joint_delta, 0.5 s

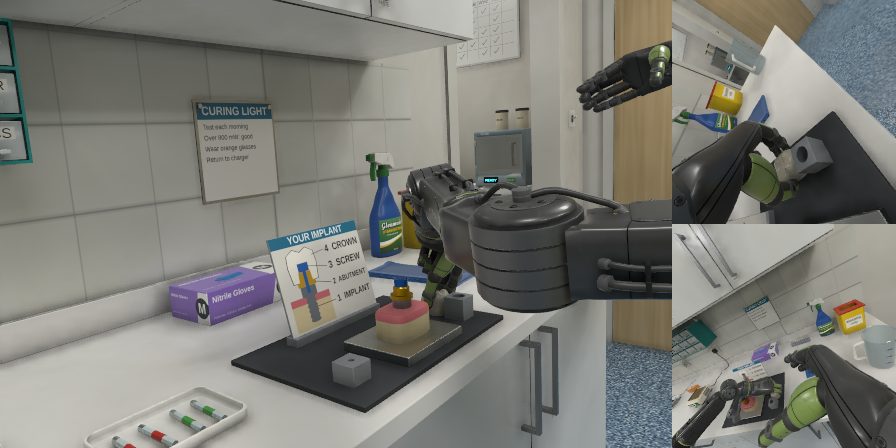R joints 78 45 -22 107 -96 82 -96, 479 -145 357, 9 89 -45, 99 -11 -2, 96, tips 15 -12 123, 21 106 124, 4 106 125, -13 107 122, -28 104 102. L joints 85 29 -79 67 92 -56 -44, 654 114 34, 32 10 -94, -31 95 0, 38, tips 15 -20 124, 23 -73 125, 6 -73 125, -10 -40 62, -21 -40 56. Torso joints 356. Camera 77 753 292, 79 -60 -14, -61 -79 -7

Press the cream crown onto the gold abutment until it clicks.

R504499499497501502500500 L550504500491541459485486t501484497i499510498m500508498r500500496l500500497 T498
